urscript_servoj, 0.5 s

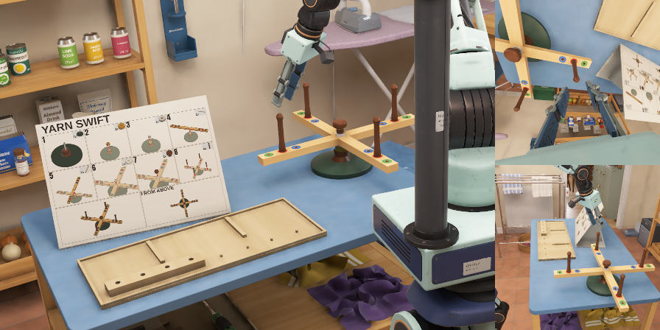R joints 18 37 39 90 -17 36 -19, 653 160 1069, 35 28 -90, -64 77 -1, 42. Torso joints 411. Camera -1073 648 1677, 89 -19 -40, -25 -96 -9
servoj([0.3159, 0.6451, 0.6796, 1.5750, -0.2928, 0.6344, -0.3231])
rq_move(178)
set_torso([0.411])

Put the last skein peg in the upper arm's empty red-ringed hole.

servoj([0.3348, 0.6029, 0.7084, 1.5320, -0.2595, 0.7214, -0.3404])
